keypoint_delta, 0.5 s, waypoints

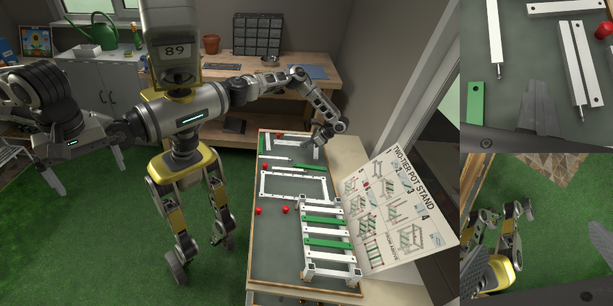R -298 370 354, 0 100 0, -80 0 -60, 110. L 358 752 929, -58 76 29, 45 0 89, 0. Base. Camera 844, -1 66 76, 100 1 0

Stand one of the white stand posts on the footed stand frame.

R500500500 L503537599466486457479487453 B500500500
